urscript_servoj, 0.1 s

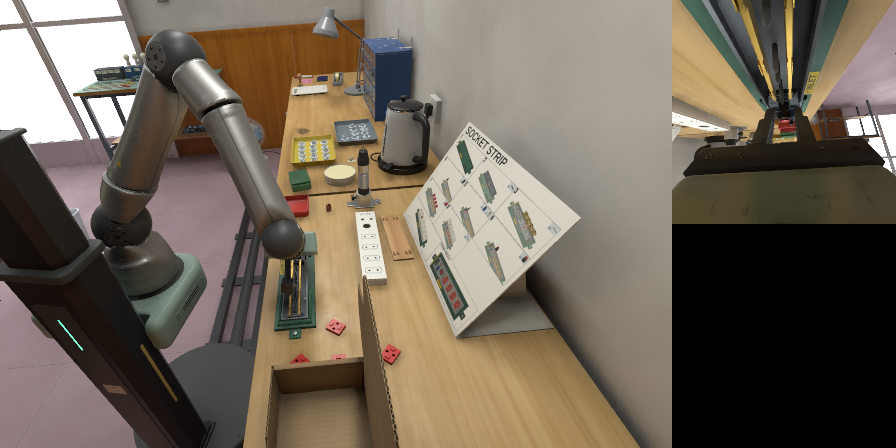R joints 66 31 -42 125 60 77 20, 115 -365 40, 69 15 -71, -21 98 0, 27. Torso joints 366. Base. Camera -508 -584 575, 80 15 -58, 14 -99 -6
servoj([1.1500, 0.5324, -0.7281, 2.1863, 1.0426, 1.3398, 0.3577])
rq_move(192)
set_torso([0.366])
set_base([0.000, 0.000, 0.0000])

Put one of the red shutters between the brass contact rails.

servoj([1.1249, 0.4937, -0.7634, 2.1234, 0.9346, 1.3549, 0.4041])
rq_move(164)
set_base([0.000, 0.000, -0.0003])
